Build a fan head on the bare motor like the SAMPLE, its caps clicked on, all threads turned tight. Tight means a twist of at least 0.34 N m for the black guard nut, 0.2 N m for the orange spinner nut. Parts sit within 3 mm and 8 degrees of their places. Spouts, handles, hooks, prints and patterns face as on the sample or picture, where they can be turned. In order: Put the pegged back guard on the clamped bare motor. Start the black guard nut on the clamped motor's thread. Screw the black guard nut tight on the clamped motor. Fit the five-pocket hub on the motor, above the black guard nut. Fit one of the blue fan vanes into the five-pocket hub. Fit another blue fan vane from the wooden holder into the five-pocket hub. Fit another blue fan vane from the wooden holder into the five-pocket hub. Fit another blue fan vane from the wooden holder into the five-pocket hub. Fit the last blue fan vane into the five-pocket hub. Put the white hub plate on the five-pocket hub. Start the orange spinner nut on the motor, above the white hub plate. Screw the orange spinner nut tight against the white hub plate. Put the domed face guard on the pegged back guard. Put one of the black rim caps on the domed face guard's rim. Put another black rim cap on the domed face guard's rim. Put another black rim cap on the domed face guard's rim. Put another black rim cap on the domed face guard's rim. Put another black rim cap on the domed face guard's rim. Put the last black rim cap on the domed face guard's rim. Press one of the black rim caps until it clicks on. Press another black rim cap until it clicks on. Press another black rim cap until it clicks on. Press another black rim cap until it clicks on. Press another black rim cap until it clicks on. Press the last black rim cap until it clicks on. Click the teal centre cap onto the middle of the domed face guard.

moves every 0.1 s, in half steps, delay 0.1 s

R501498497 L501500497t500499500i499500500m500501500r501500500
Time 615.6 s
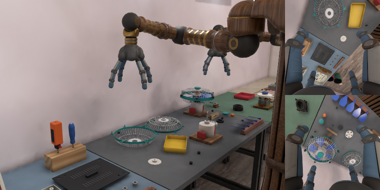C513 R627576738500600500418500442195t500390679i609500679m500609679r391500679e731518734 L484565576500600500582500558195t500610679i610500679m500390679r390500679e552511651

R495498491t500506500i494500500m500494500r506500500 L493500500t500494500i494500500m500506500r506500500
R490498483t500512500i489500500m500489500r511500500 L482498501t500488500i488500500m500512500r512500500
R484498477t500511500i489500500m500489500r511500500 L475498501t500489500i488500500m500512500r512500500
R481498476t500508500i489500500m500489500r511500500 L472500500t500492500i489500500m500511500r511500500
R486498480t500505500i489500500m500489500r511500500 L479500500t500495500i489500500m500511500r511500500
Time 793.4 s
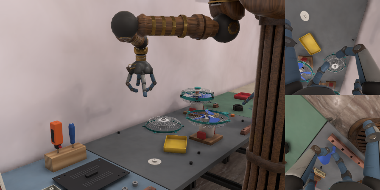C513 R698634707492599508425500434006t500487678i624500673m500513678r375500674e793529663 L495590630501600500401501485034t500527663i646500657m500473662r356500659e480499529

R408448445495558499500e452584537
R399464443495562499500e430608546
R396476441495564496500
R396482438495564496500
R397482435498566497500
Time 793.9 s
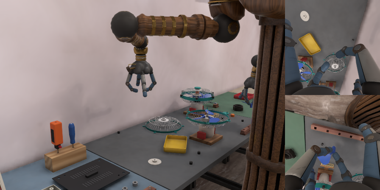C513 R673622693499600506401500485006t500487678i616500676m500513678r377500675e774556674 L495590630501600500401501485034t500527663i646500657m500473662r356500659e480499529

R400482436498564497500
R405484437498560497500e360618515
R414484441501556497500e368584524
R426486449502550496500e388526559
R436488454501544497500e403486580
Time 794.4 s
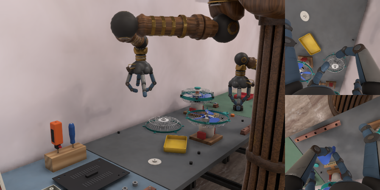C513 R647617676505600505409502541006t500487678i616500676m500513678r377500675e740579684 L495590630501600500401501485034t500527663i646500657m500473662r356500659e480499529

R440490457502542499500e408472580
R439490455502544499500e401472572
R437486451502544499500e395474562
R436486450502544499500e389478549
R432486447502548499500e384478540
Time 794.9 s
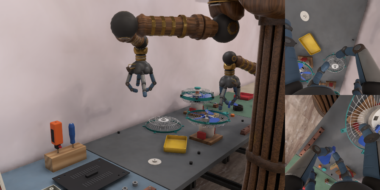C513 R629614664510599504433504574006t500487678i616500676m500513678r377500675e711573702 L495590630501600500401501485034t500527663i646500657m500473662r356500659e480499529

R431486445502550499500e383480529
R429488442503552498500e379484515
R426494437503554498500e376488503
R427504434505556497500e381482498
R433518437505554497500e392468501
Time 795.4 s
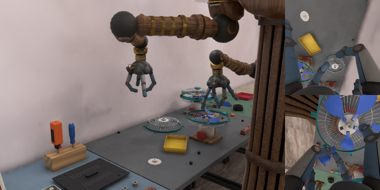C513 R611612650514599502471502596006t500487678i616500676m500513678r377500675e683569706 L495590630501600500401501485034t500527663i646500657m500473662r356500659e480499529

R449530449503544498500e418458506
R475536473503524501500e455460515
R495528491499510503500e489472516
R504514500e503486510
hold
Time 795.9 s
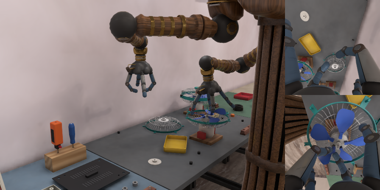C513 R599619639518598501503498600006t500487678i616500676m500513678r377500675e664561708 L494590630501600500401501485034t500527663i646500657m500473662r356500659e480499529

hold
hold
hold
hold
hold
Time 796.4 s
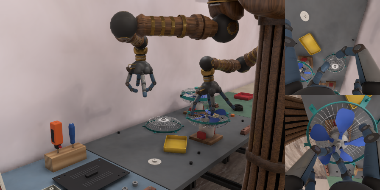C513 R600619639517599500503499600006t500487678i616500676m500513678r377500675e665560708 L494590630501600500401501485034t500527663i646500657m500473662r356500659e480498529

hold
hold
R503498501
R505500501
hold
hold
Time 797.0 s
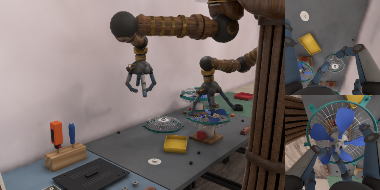C513 R600619639517599500503499600006t500487678i616500676m500513678r377500675e665560708 L495590630501600500401501485034t500527663i646500657m500473662r356500659e480498529

R502498499
hold
R503502498
R503508498502502499500e494490506
R503512498500504500500e490480511
R503512498e493478511
R504508500e495484508
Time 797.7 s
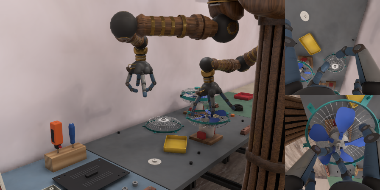C513 R600621639517598500505499600006t500487678i616500676m500513678r377500675e664558709 L495590630501600500401501485034t500527663i646500657m500473662r356500659e480499529

hold
R503500498
hold
hold
R503506501
R503510501500498500500
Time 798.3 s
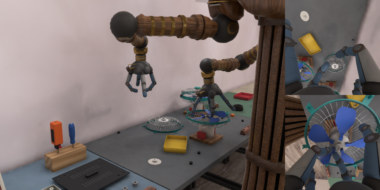C513 R600622639517599500505499600006t500487678i616500676m500513678r377500675e664556711 L495590630501600500401501485034t500527663i646500657m500473662r356500659e480499529

R502512499
R502510499501498502500
hold
hold
hold
